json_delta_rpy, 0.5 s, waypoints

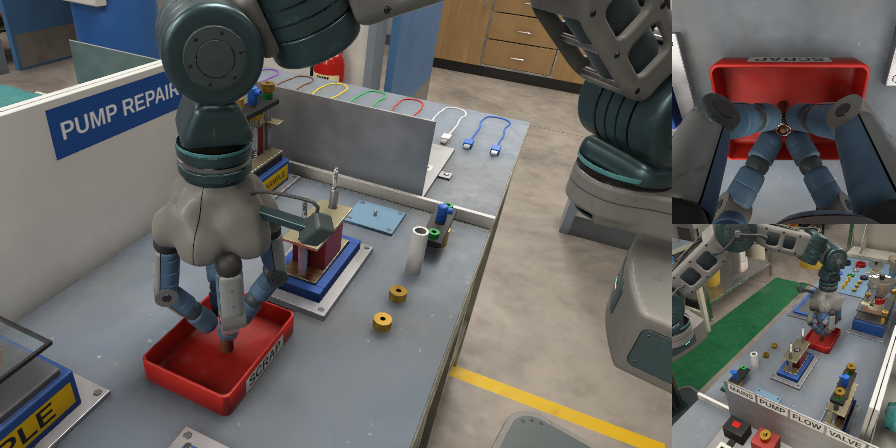R 481 447 54, 0 0 -100, 54 84 0, 13, tips 0 -16 157, 16 0 158, 0 16 157, -16 0 158. Camera 186 699 408, 47 -70 -54, -80 -60 7

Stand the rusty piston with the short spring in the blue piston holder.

{"arm": {"position": {"x": 0.0, "y": 0.2, "z": 0.7}, "grip": 0.13, "thumb": {"thumb_x": 0.0, "thumb_y": -2.5, "thumb_z": 0.0}, "index": {"index_x": 2.9, "index_y": 0.0, "index_z": 0.0}, "middle": {"middle_x": 0.0, "middle_y": 3.1, "middle_z": 0.2}, "ring": {"ring_x": -2.8, "ring_y": 0.0, "ring_z": 0.0}}}
